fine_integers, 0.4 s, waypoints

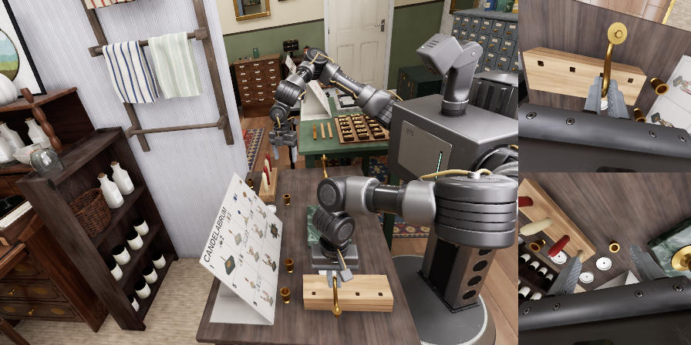R 499 -339 203, 0 0 -100, -73 68 0, 76. L 534 237 122, 0 0 -100, 94 -34 0, 11. Base. Camera 728 692 780, -9 -85 -51, -97 19 -15
49885,-33925,20319,-12528,28805,35,7611,53447,23749,12185,-25662,-18084,-11,1052,0,0,0

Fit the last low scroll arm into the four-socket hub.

49895,-33940,20310,-12528,28803,41,7611,54132,15316,16824,-28583,-12818,149,0,1,0,3
